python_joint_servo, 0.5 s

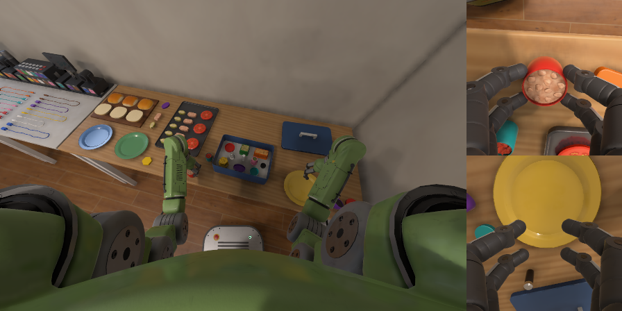R joints 32 -19 46 86 118 150 22, 377 -386 125, 0 0 -100, 44 90 0, 38, tips 19 -27 146, 18 27 146, -18 27 147, -18 -27 146. L joints 5 -7 22 88 133 130 24, 445 231 42, 0 0 -100, 23 97 0, 37, tips 19 27 146, 18 -26 146, -18 -27 146, -18 28 146. Torso joints 751. Base. Head 0 60. Camera 99 0 820, 49 0 -87, 0 -100 0
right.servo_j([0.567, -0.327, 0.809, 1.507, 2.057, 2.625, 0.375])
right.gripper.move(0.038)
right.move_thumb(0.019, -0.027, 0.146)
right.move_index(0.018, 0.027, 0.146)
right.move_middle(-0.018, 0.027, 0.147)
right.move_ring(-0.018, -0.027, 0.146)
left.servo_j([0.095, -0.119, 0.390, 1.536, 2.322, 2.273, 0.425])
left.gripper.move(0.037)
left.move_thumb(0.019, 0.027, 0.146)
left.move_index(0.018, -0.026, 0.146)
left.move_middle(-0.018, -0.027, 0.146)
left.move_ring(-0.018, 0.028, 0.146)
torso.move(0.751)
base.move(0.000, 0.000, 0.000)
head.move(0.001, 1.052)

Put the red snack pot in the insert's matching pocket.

left.servo_j([0.079, -0.126, 0.443, 1.544, 2.260, 2.365, 0.380])
left.gripper.move(0.020)
left.move_thumb(0.019, 0.021, 0.145)
left.move_index(0.018, -0.016, 0.144)
left.move_middle(-0.018, -0.016, 0.144)
left.move_ring(-0.018, 0.016, 0.143)
